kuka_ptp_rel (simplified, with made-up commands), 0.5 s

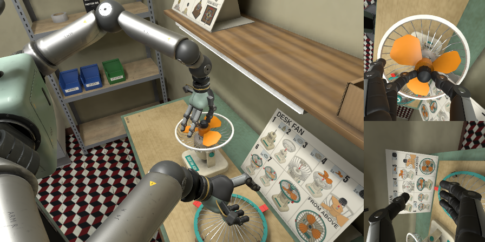R joints 112 78 -124 130 -41 -45 -64, 569 -366 257, 76 -10 -64, -65 -17 -74, 64, tips 0 -41 145, 23 40 147, 0 40 147, -23 40 146. L joints 114 -3 -130 68 -59 37 -1, 622 4 249, 1 -1 -100, 97 26 0, 25, tips 0 22 145, 23 -84 142, 0 -21 146, -23 -88 140. Torso joints 803. Base. Camera 310 -696 850, 24 75 -61, 92 -37 -10

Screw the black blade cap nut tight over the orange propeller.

R: PTP_REL {A1 -0.15, A2 -0.01, A3 -0.09, A4 -0.03, A5 0.29, A6 -0.10, A7 -0.18}
R: GRIP(64.2)
L: PTP_REL {A1 -0.19, A2 -0.36, A3 -0.35, A4 -0.67, A5 0.01, A6 0.64, A7 -55.44}
L: GRIP(10.1)
L: SET_thumb({thumb_x 0.0, thumb_y 1.2, thumb_z 1.0})
L: SET_index({index_x 0.0, index_y 5.1, index_z 2.4})
L: SET_middle({middle_x 0.0, middle_y -2.4, middle_z 1.5})
SET_torso({t1 1.1})
